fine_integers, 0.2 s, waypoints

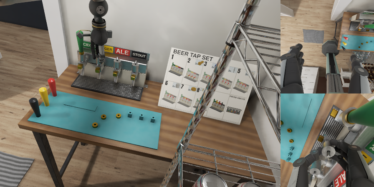R 646 -278 181, -1 0 -100, 84 54 -1, 30, tips 0 -21 145, 23 16 145, 0 27 148, -23 15 145. L 536 145 543, 0 0 -100, 0 -100 0, 126, tips 0 76 145, 23 -74 147, 0 -74 147, -23 -74 147. Base. Camera -111 -552 671, 75 5 -66, 17 -98 12
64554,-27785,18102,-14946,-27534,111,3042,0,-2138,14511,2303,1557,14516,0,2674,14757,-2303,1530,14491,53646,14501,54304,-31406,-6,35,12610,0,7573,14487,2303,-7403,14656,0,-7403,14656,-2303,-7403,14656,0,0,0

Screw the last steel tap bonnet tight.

64644,-27757,18042,-14440,-27789,114,3163,0,-2140,14532,2303,1577,14512,0,2724,14730,-2303,1591,14489,53658,14494,54298,-31405,-7,50,12610,0,7573,14487,2303,-7403,14656,0,-7403,14656,-2303,-7403,14656,9,1,1
